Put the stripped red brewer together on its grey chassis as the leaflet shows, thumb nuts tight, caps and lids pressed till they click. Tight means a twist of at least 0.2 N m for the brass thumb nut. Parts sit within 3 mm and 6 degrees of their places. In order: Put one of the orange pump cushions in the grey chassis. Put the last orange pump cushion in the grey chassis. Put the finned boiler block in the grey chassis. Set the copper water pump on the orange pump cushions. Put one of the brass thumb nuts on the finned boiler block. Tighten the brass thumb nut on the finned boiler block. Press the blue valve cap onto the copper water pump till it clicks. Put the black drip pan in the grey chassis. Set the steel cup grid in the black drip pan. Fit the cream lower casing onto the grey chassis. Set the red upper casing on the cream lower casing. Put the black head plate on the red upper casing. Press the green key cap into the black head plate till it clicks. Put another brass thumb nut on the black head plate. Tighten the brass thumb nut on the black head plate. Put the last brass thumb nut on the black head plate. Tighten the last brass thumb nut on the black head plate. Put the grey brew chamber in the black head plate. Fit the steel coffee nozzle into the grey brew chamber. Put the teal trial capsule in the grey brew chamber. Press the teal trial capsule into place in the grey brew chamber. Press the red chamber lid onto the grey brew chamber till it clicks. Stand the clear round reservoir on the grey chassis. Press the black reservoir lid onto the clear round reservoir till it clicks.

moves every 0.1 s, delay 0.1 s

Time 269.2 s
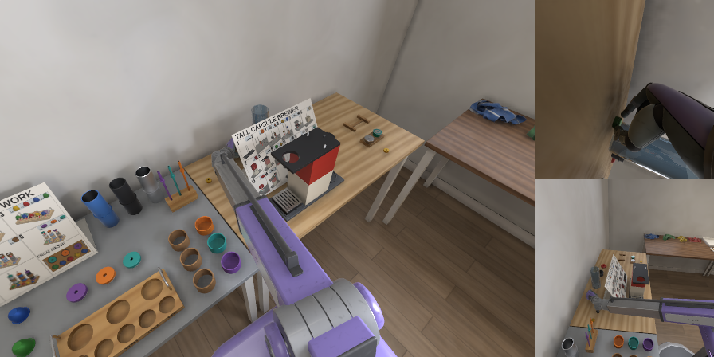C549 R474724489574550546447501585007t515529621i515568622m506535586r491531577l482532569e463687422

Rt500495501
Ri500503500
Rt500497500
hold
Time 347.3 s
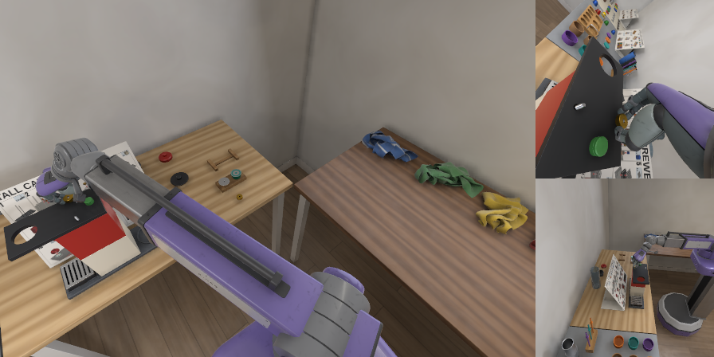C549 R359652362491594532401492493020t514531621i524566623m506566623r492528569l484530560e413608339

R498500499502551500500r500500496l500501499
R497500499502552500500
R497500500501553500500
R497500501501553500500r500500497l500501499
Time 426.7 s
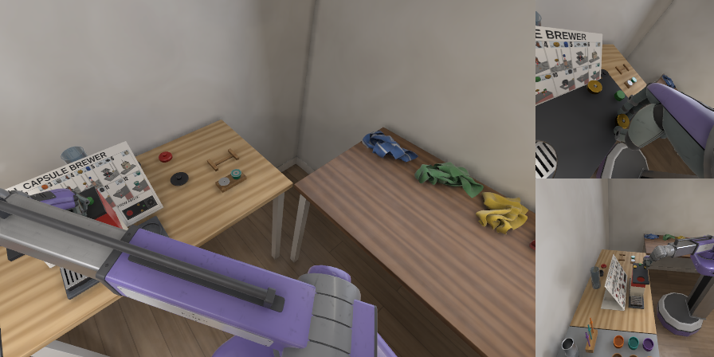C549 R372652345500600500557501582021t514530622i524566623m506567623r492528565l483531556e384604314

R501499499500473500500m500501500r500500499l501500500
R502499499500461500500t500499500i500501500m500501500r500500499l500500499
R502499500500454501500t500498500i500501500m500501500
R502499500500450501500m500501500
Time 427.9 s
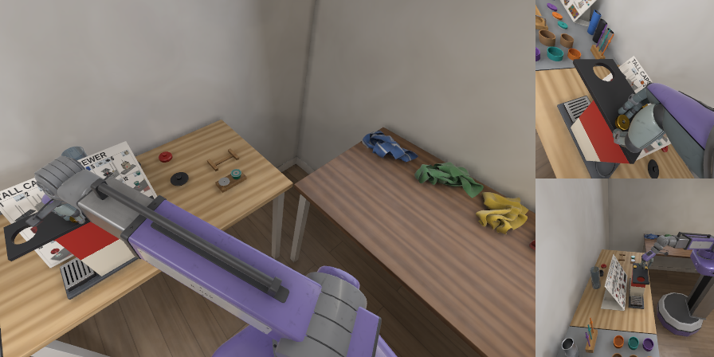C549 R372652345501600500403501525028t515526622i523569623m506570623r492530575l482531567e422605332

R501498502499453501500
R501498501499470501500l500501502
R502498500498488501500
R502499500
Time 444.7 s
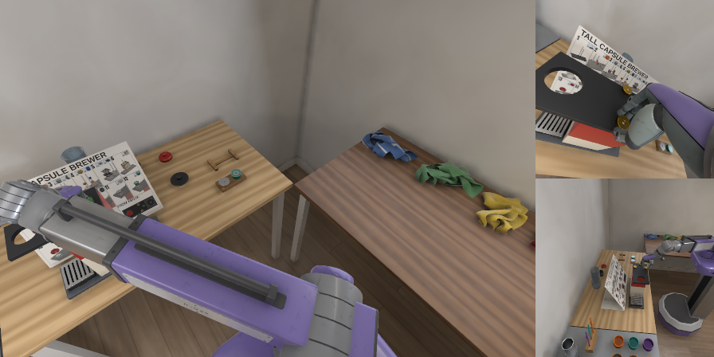C549 R371652345500600500459500591021t515530623i524564623m507567624r491531578l482532570e410605313

Rt503525489i498487497m499485494l502499496
R501499500500501500500r501499496
R502499500500504500500t504526488i498486496m499483493r500499496l502500496
R502499501500508500500t504530486i497485496m499482493r500499496l501499496
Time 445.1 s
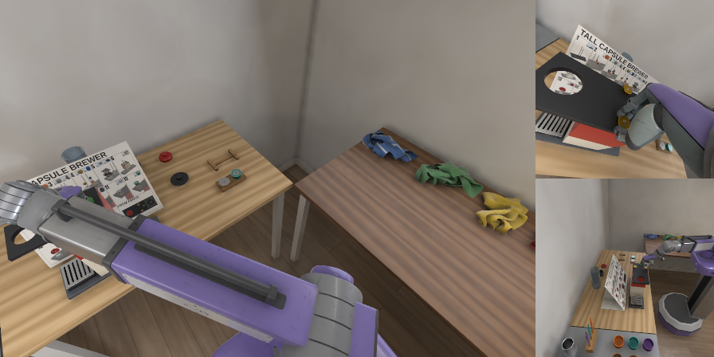C549 R371652345500600500461500592017t515531622i524562623m506566623r491530575l483531566e410605313

R501499501500512500500t505532484i497483495m500480491r500499496l501499496
R501499501500516500500t506534482i497483494m500479490r500499496l501499496
R502499500500517500500i497485495m500479491r500499496
R502499500500518500500t507532484i496487496m499481492r500499496l500500498
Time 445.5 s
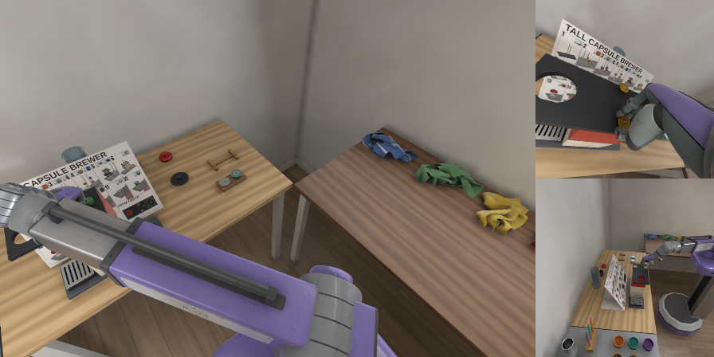C549 R371652345500600500476500597016t513531622i525560622m507566623r492529571l484530561e406605312

R502499500500518500500t508529486i496488496r500499496l500500498
R502499501500517500500t510531485i496486496m497479491r500500496
R502499501499517500500t511529486m497480491l500501499
R502499500499517499500t512529486i497487496r500500497
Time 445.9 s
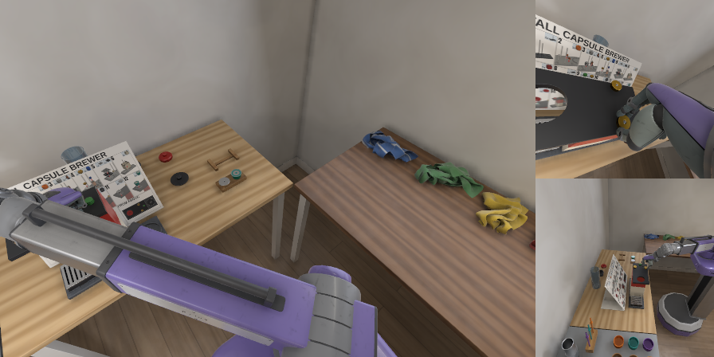C549 R371652345499600500504500600016t510532621i524560622m506567624r492528566l483530557e398605311

R503499500500511499500t508527487i498491497m500482492r500500497
Rt507525489i499494498m501484493
R504499500500501500500t505523490i499495498r500501498
Rt497517493i499498499
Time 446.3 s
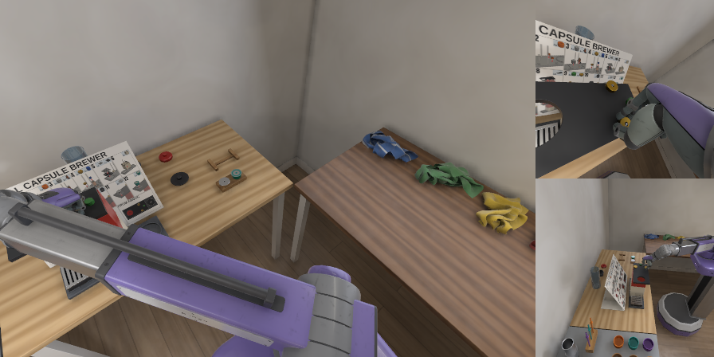C549 R371652346500600500517500599010t521535621i523556621m507565623r492528564l483531556e395605311

Rt497513495i499498499m499490496
Rt499505499i500499500m500496499r500499500
Rt501500500i500499500m500501500l500499500
Ri500499500l500500499
R503499499t500500499i499500500l500501500
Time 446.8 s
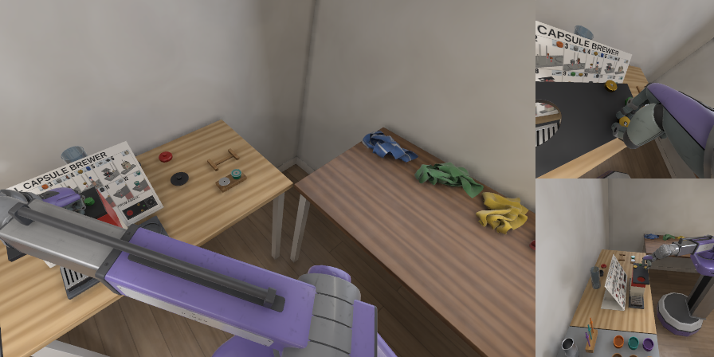C549 R371652346500600500517500599015t522533621i524558622m507567623r492528564l483531556e395605311

Rt499499499i499500500m500500499l500501500
Rt499497499i499502500m500502499
Rt497493500i500508501m500507500r500500503l500499504
Rt495490501i500514500m499510500r499502507l500498507
Ri499517499m499507500r499502507l500500506
Rt497496501i500510499m500502500r500501505l500501509
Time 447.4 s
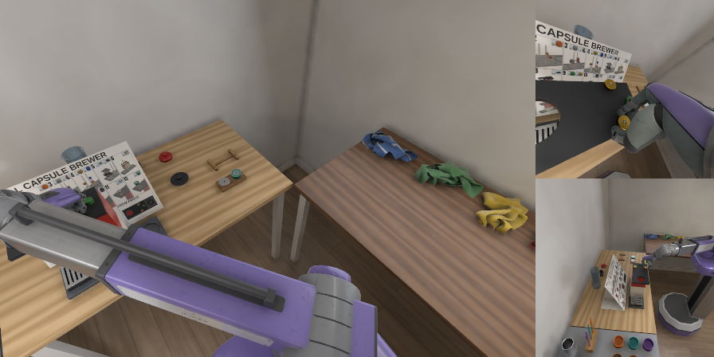C549 R371652346500600500517500598033t518525621i524570623m506576623r492529570l482530561e395605311

Rt498499501i500501500m500498500r500501503
Rr500501503l500501506
Rt499500500m500497500r500501503l500501502
Rr500501503l500501502
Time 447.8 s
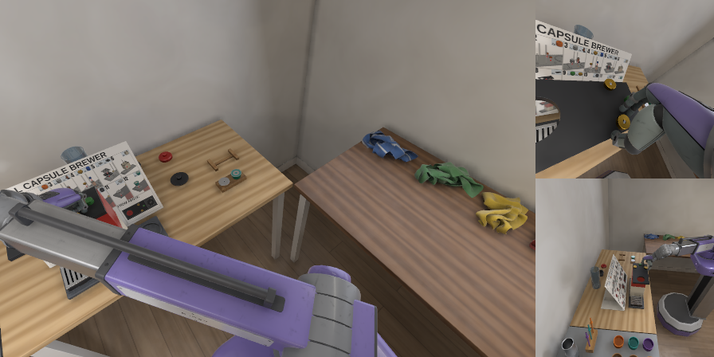C549 R371652345500600500517500599037t516522622i523574623m506574623r492531576l482531568e395605311

Ri500499500l500501502
hold
R501499499500498500500t500501500m500499500
R499499495500487500500i500501500m500499500
R497499492500473500500t500509498i500497500m500496499r500500498l501500499
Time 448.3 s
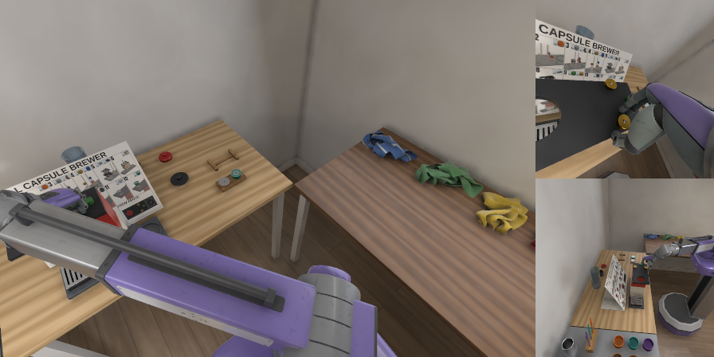C549 R371652345500600500510500600035t515523622i523573623m506572623r492531578l482532570e396605310

R499499494500461501500t500501500i501500500m500499500r499500500l500500501
R500498497500457501500t500501500i500501500l500500501
R502498498500471501500t501509498i499496500m500492498r500499498l501500499
R502498499500489501500t502519494i499491499m500488497r500499496l502499496
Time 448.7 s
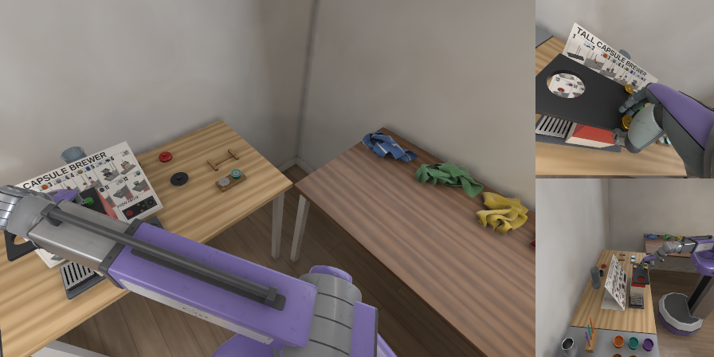C549 R370652343501600500462500592032t515526621i524573623m506574623r491531578l482532570e407605311

R501499500
Rt499489503i501503500m500498500r500501502l500501502
Rt498487505i501504501m500501500
Ri500499501
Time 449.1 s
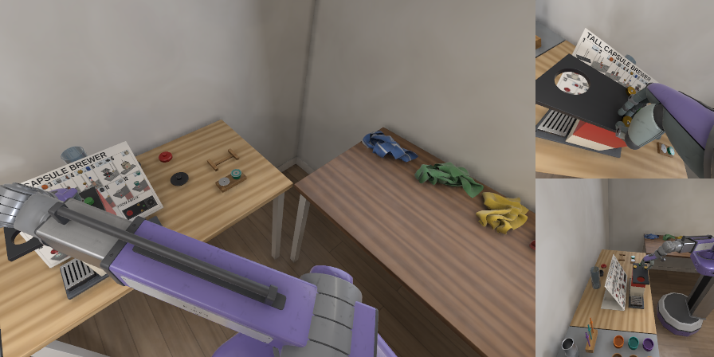C549 R370652343500600500457500590021t516533620i524568622m507572623r491531577l482532568e409605312

Ri500493500m500499500l500500502
R502499500500501500500i500495500m500499500l500500501
Ri500494499
R501499500500501500500t501514496i499495499m499492498r500499497l501500499
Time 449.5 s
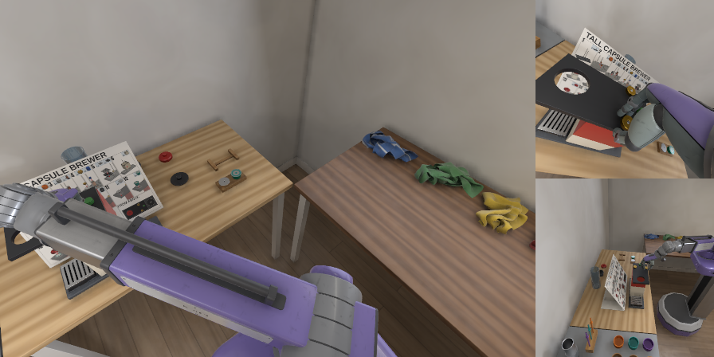C549 R370652343500600500458500591026t515527622i524563623m507574623r491532579l482532570e409605312

Rt503528489i498489497m499485495r500499496l501499497
Rt504534482i498485494m499480492r500499496l502499496
R502499499500501500500t503523487i498488495r500499496l502499496
R503499500500505500500t502520489i498491497m499481493r500499496l502499496
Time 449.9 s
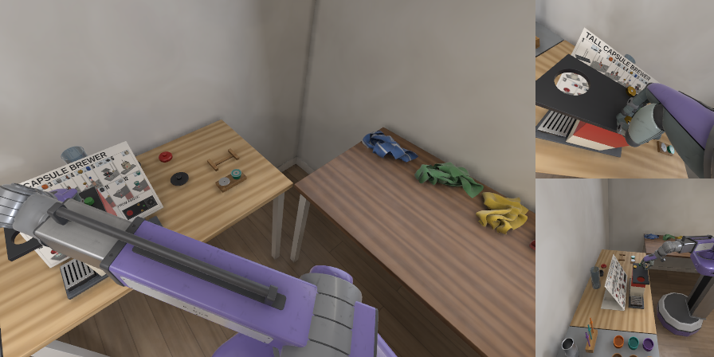C549 R370652343500600500458500591001t518546616i523554620m506570622r491531575l483531567e409605312

R504499500500508500500r500499496l501499496
R503499500500512500500t501518490i499488496m499480493r500499496l501499496
R503499500500516500500t502520489i499486495m499479493r500499496
R503499500500518500500r500499496l500500498
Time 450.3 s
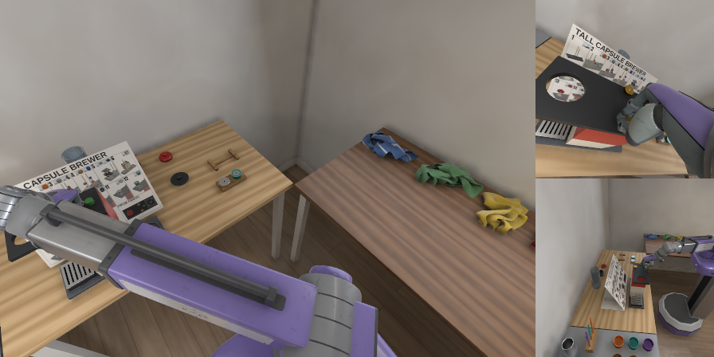C549 R370652343499600500474500597000t518548616i524555621m506566622r492529571l484530561e405605310

R504499500500518500500t501516492i497487495m500484494r500499496l500500498
R503499499500518500500t501509497i497490497m500493498r500499496
R502498499500518499500t501504500i498493498m500497500r500500496l500501499
R501498498499517499500t500501501i499495498m500499500r500500496l500501499
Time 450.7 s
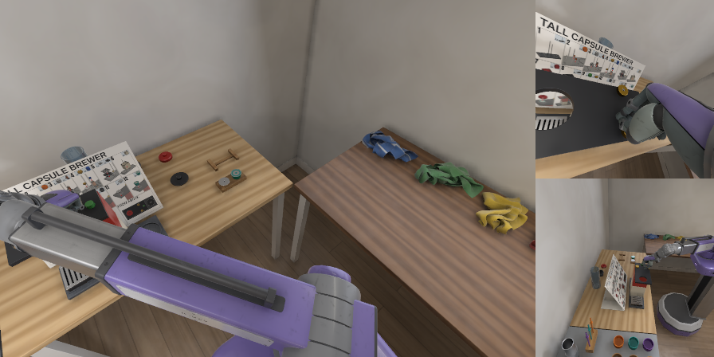C549 R370652343499600500500500600000t516548617i524555621m506558621r492528567l483530558e399605309

R501499499500516500500t500499501i499496498m500499500l500501499
R502499499500511500500t500498501i499497499m500499500
Rt500497502i499498499m499499500r500501499l501500502
Rt500497502m499499500r500501501l501500505
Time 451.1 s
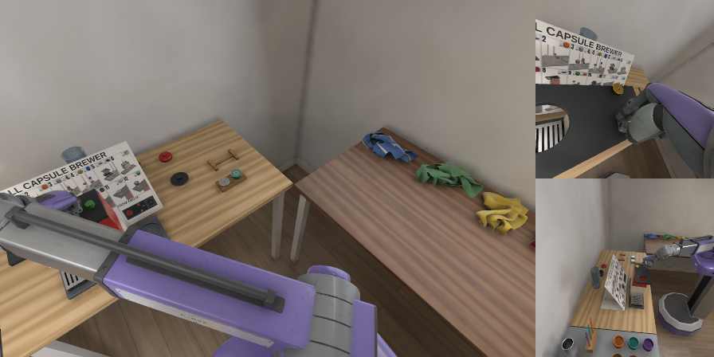C549 R370652343500600500515500599000t516545619i523554621m507562622r492528565l483531557e394605309

Rt500497502i500499500r500501503l500500506
Rt500497501m500499500r499501504l500501506
R501500500r499501504l500501506
R499500502t500498501r499501504l500501505
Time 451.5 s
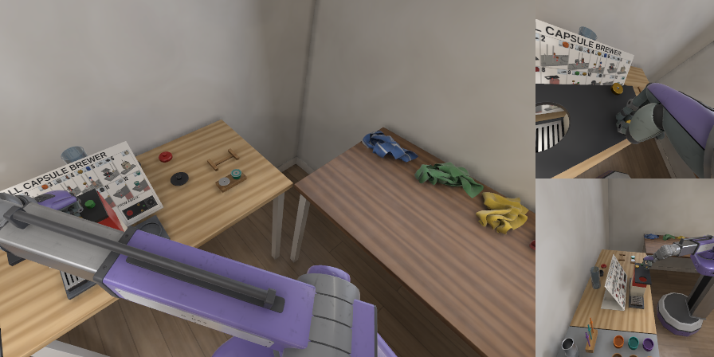C549 R370652343500600500515500599002t515542621i523554621m507564623r492530571l483531563e394604309

R498500503r500500503l500501504
R499500503l500501503
R499500502t500496500i500505501m499493499r500501503
R499499502t500495500i500506501r500501503l500501502
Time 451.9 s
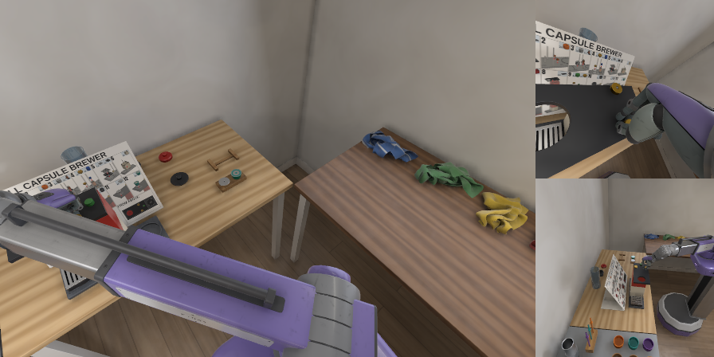C549 R368652345500600500515500599004t515541622i523554621m507565624r492530575l482532567e392604310

R499499502m499492498l500501502
R498500502m499491497l500500503
R498500502m499491497
R499498502m499491497
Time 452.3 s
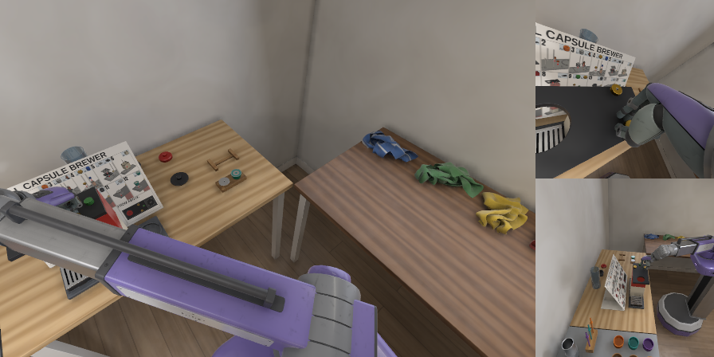C549 R367652346500600500515500599009t515536622i523559622m506561623r492531578l482532570e391605312

R500492501
R501486500m500494498
R501482500
R501483500m500500499
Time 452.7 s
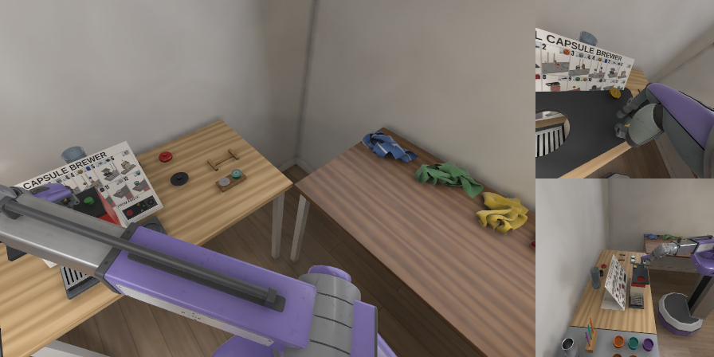C549 R366648347500600499515501599006t515536622i523559622m506555622r492531578l482532570e390602312

R501490500m500504501
R501496500m500505502
hold
hold
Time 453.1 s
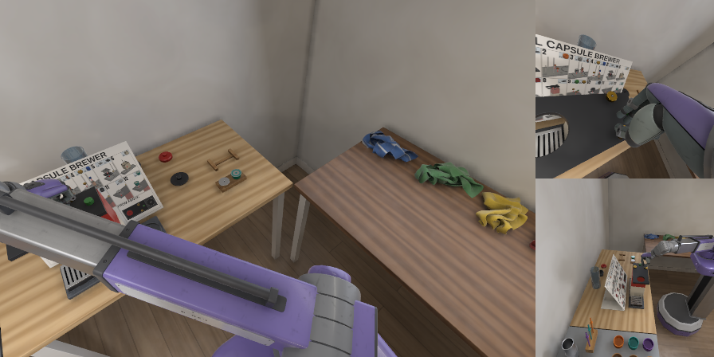C549 R366645347500600499515501599008t515536622i523559622m506558623r492531578l482532570e390599312

R504500499500495500500t500498500i500502500m500503500
R506500499500489500500t500495500i500505501m500506500
R508500499500487500500t500492500i500508501m500509500
R507501499500487500500t500490500i500510500m500510500
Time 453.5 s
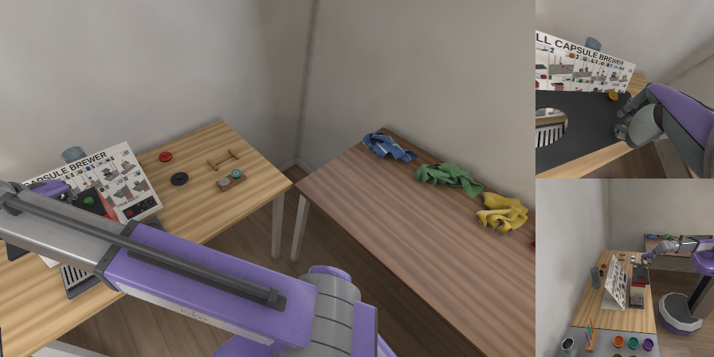C549 R368645346500600499503501600018t515531622i523564623m506565623r492531578l482532570e395599312

R507501498501487500500t500491500i500509500m500508500
R507501498500487501500
R507501499500487501500
R507501499500487500500
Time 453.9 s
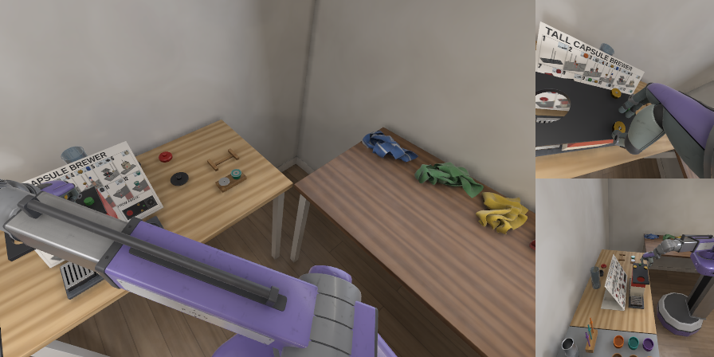C549 R370646346500600500486500599034t515523622i523573623m506572623r492531578l482532570e400600312

R507501498500487500500
R506501498500488501500
R505505499500492501500
R503509500
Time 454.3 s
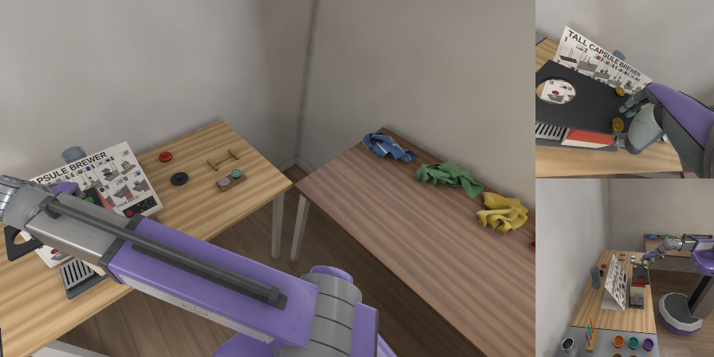C549 R372648345500600500467500595035t515523622i523573623m506573623r492531578l482532570e408602312

R501510501
R501510501
hold
hold
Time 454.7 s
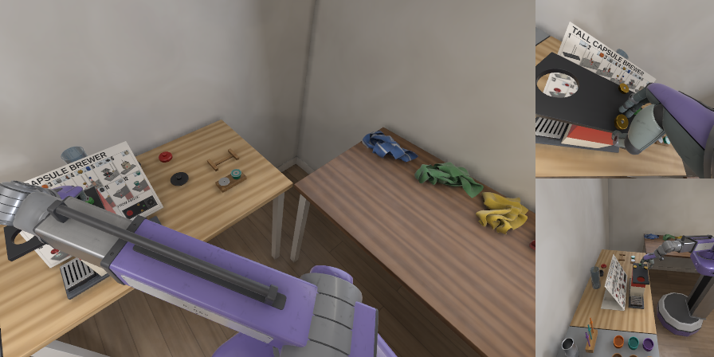C549 R372652345500600500467500594035t515523622i523573623m506573623r492531578l482532570e409605313

R501499500
hold
Rt500502500i500497500m500498500
Rt500505500i500493500m500494500
Rt500509500i500491500m500491500
R502499500500501500500t500511500m500490500
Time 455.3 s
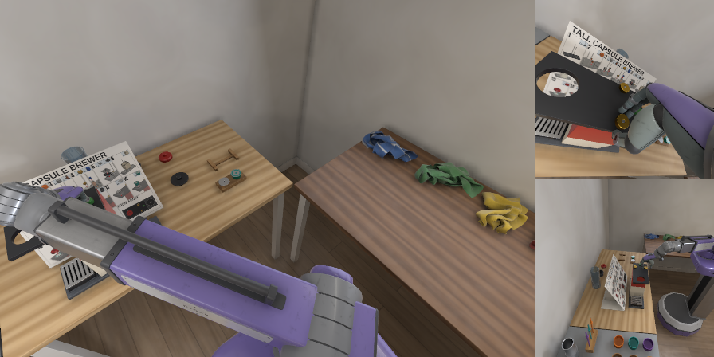C549 R372652345500600500467500594028t515526622i523568623m506569623r492531578l482532570e409605313

Rt500504500i500493499m500499500
Rt500504498m500496498
Rt502518492i498488497m500488494r500499496l501500498
R501499499500501500500t504530486i497481495m499481492l501499496
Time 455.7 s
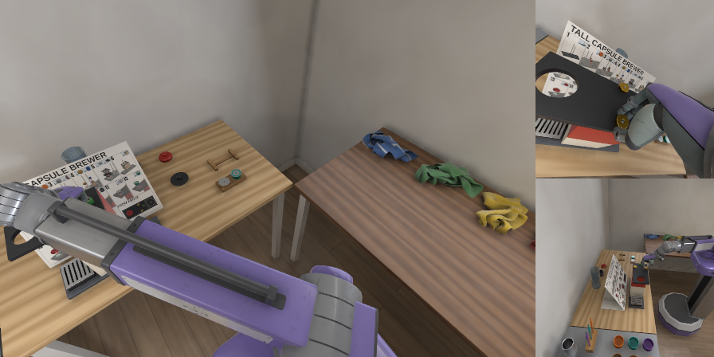C549 R372652345500600500468500595019t515531621i524565623m506566623r492531577l482532569e409605312

Rt504533483i497479494m499480491r500499496l502499496
Rt504533483r500499496l502499496
R502499499500501500500r500499496l501500496
R501499499500505500500r500499496l501499496
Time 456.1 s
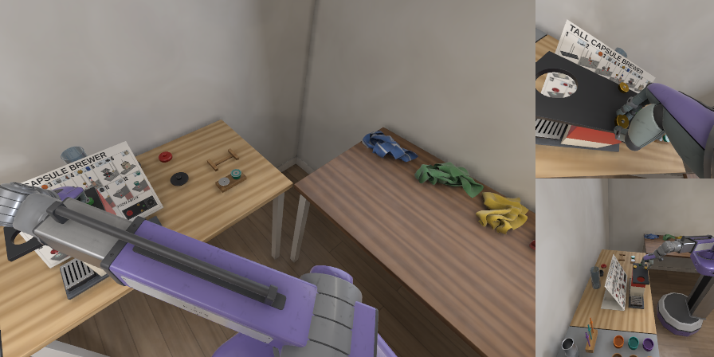C549 R372652345500600500469500595017t515532621i525563623m507564623r492530573l483531564e408605312

R501499499500509500500r500499496l501499496
R501499499500512500500t505532484i495482494m499482492r500499496l501500497
R501499499500515500500t505530485i496483495r500499496l500500498
R501499499500516500500t506529486i496483495m498483492r500499496l500501498
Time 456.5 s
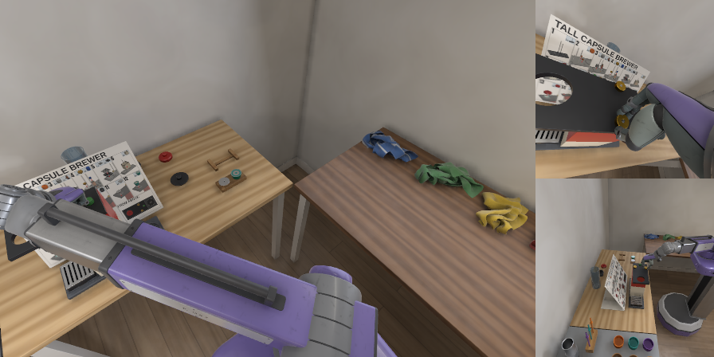C549 R372652345500600500486500599017t513532621i524563623m508566623r492529568l484530559e404605311

R502499500500516500500r500500496
R502499500500516500500t509528487m498481492l500501499
R502498500500515500500i497484495m499482492r500500497
R503498500499509500500t512527487r500500497
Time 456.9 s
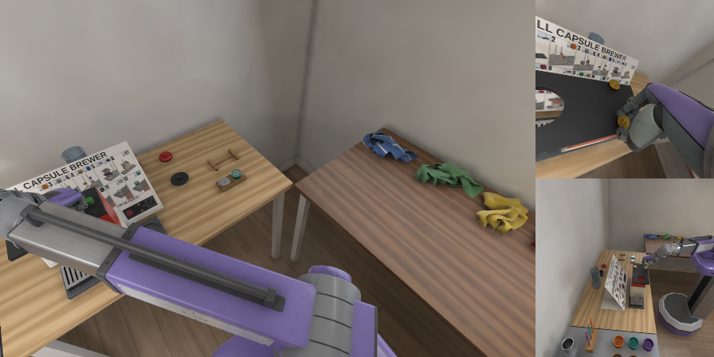C549 R372652345500600501508499600017t509532621i525562623m507566623r492528565l483531557e398605310

hold
Rt514529486m498480491
Rt515531484i495484495
R502499499500501500500t510525489i496487496m500485493
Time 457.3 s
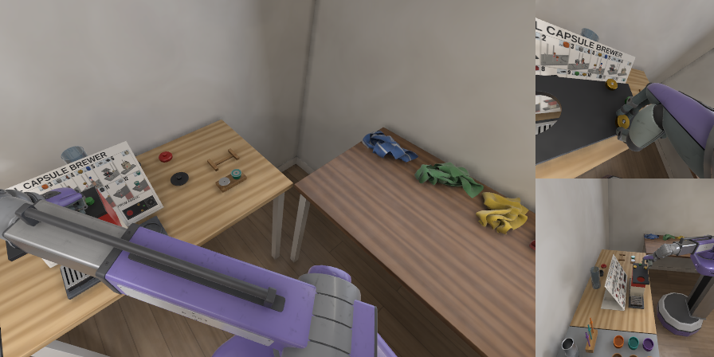C549 R372652345500600500510500599017t511532621i525562623m505565623r492528564l483531557e397605311

Rt502509497i499495499m502495498r500500499
Rt498500500i501499500m502501500r500500501
R502498500t498499500m500501500r499500500
Rt499499500i500500499m500501500r500500499
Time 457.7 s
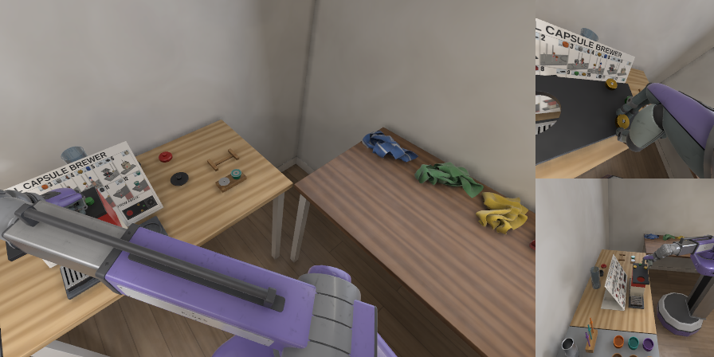C549 R372652345500600500511500599020t510531621i526564623m506567623r492528565l483531557e397605310

R502498500m500501500r500500499
R502497500t500497499i500504500m500503500
R502496500t502492500i500510500m500506500r500500503l500500504
R501494500t504492500i500514499m500506499
R501487500t504495501i498506499r499502508l500500508
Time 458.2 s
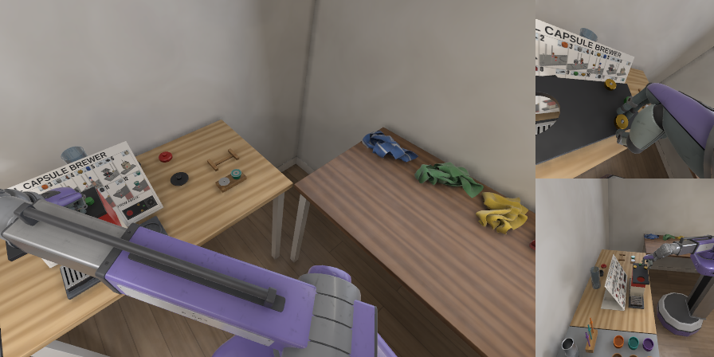C549 R372651345500600500511500599028t510527621i526568624m506571623r492528565l483531558e397604311

R502479502500499500500i498500500m500500499r499502507l500499507
R504477511500494499500t502500500m500499500r499501505l500501507
R506480521500488498500t501500500r500501503l500501505
R508487528500484498500r500501503l500502504
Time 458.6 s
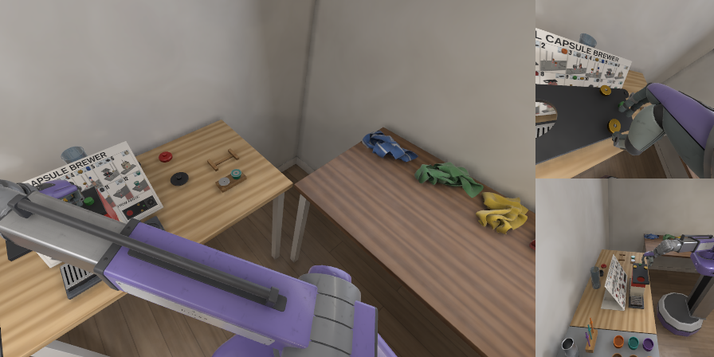C549 R373643348501600500505500600037t514522622i524573623m506574622r491530575l482531567e399597315

R508493530501483499500
R508497530501483499500l500501502
R508499530501483499500
R508499528501484499500t501500500
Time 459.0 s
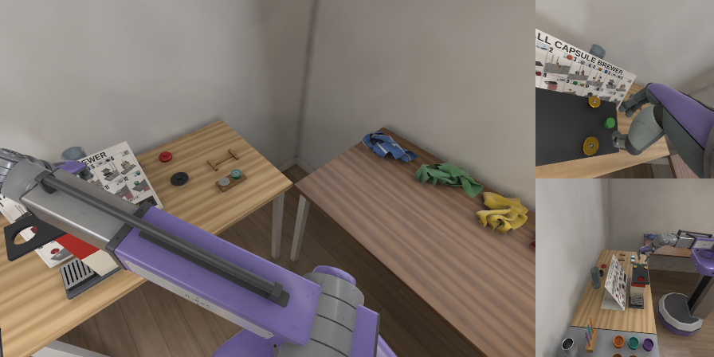C549 R375640359503600500483500599037t514522622i524573623m506573623r492531578l482532570e405595323

R507499524500487499500
R505499514500492500500
hold
hold
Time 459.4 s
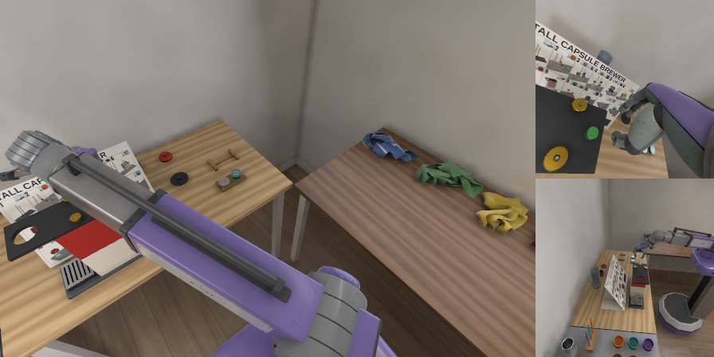C549 R377641369505600501465500594037t515522622i524573623m506573623r492531578l482532570e410595332

hold
hold
B506504500
B517512500
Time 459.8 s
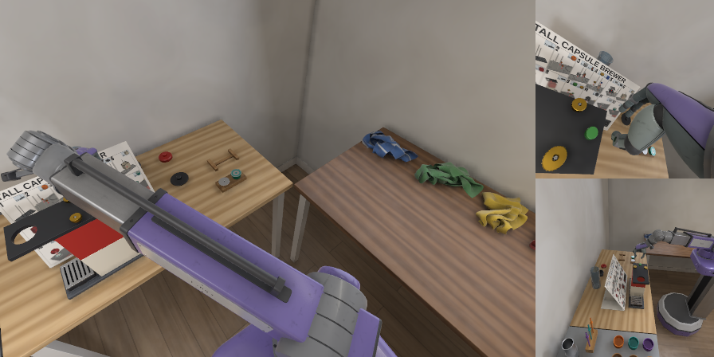C549 R377640369504600502465500594037t515522622i524573623m506573623r492531578l482532570e410596333

B528520500
B538527500
B545532500
B549535500
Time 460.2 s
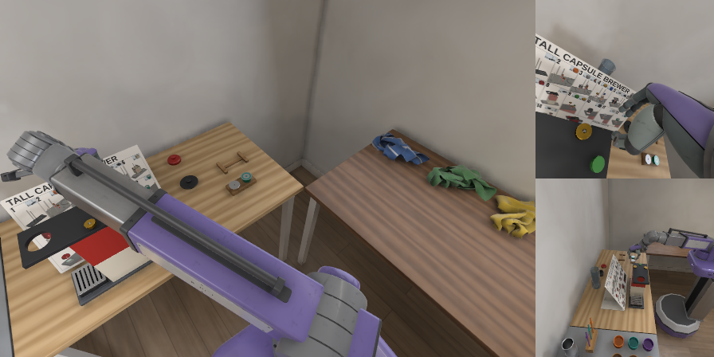C549 R377640369504600502465500594037t515522622i524573623m506573623r492531578l482532570e410596332

B549535499
B547534499
B541530500
B533524500
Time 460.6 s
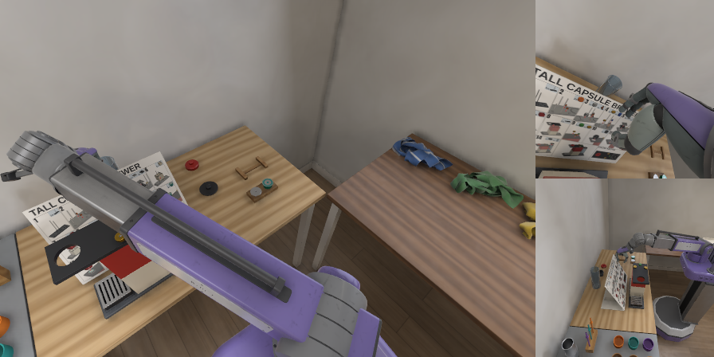C549 R378641369505600502465500594037t515522622i524573623m506573623r492531578l482532570e412595332

B522515500
B510507500
hold
hold
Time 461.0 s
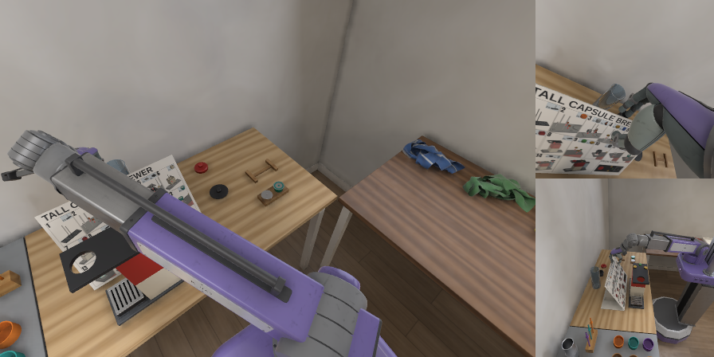C549 R378640369504600502465500594037t515522622i524573623m506573623r492531578l482532570e412595332

hold
hold
hold
hold
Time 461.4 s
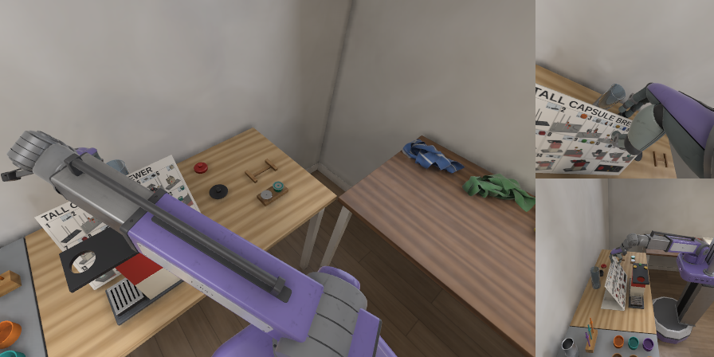C549 R377641369504600502465500594037t515522622i524573623m506573623r492531578l482532570e411595332

R502479500t500499500i500501499m500501500
R502463502500499500500t500495500i500505499m500505500
R504463510500494500500t500492500i500508500m500508500
R506474519501489499500t500490500i500510500m500510500
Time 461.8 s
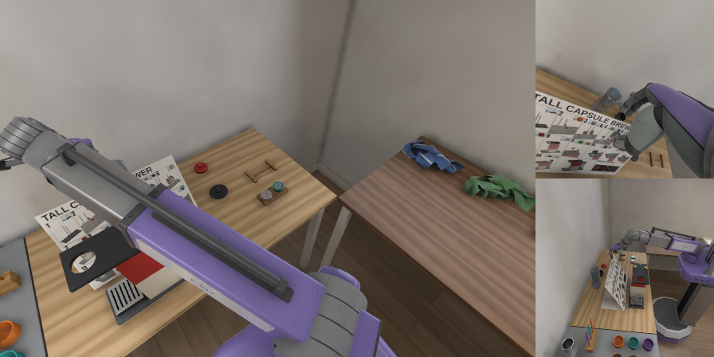C549 R378629371504600502462500592046t515517622i524578623m506578623r492531578l482532570e412586335

R507488527501485498500t500489500i499510500m500511500
R508499531501482498500t500489500i500510499m500511500
R509504533501481499500t500489500i500511499m500511500
R510505533501481499500m500507500
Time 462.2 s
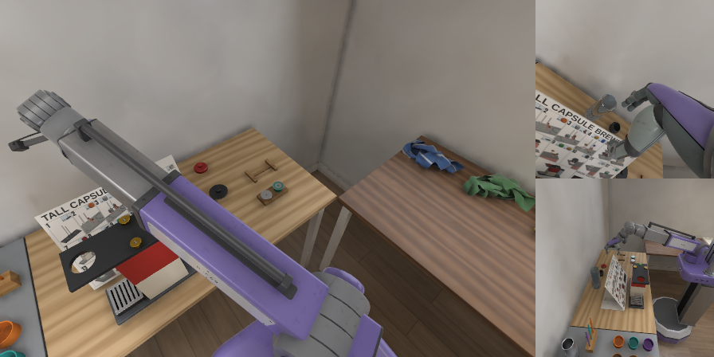C549 R380627381507600504443500582069t515505622i524589622m506590623r492531578l482532570e416584344

R509505533502481499500
R509505533502481499500
R509505532502481499500
R510505533502481500500
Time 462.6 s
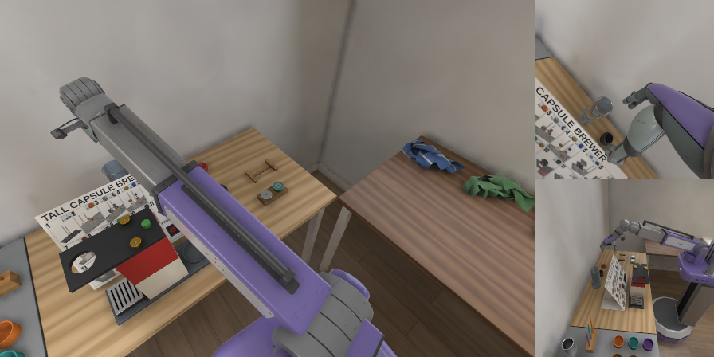C549 R384630398507599509420500560080t515500622i524595622m506595623r492531578l482532570e423586363

R510505533502481500500
R510507533502481499500
R510515532502481499500
R510523532502481500500
